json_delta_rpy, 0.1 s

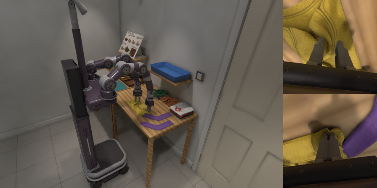R 467 -174 25, -5 2 -100, -19 -98 -1, 3. L 447 9 44, -1 0 -100, 76 -64 -1, 28. Base. Camera -306 -1193 951, 48 72 -50, 84 -54 2

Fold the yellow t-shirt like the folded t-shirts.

{"right": {"grip": 0.00}, "left": {"position": {"x": -3.4, "y": -2.5, "z": 13.4}, "rotation": {"roll": 0.0, "pitch": 0.0, "yaw": 0.5}, "grip": 0.36}}
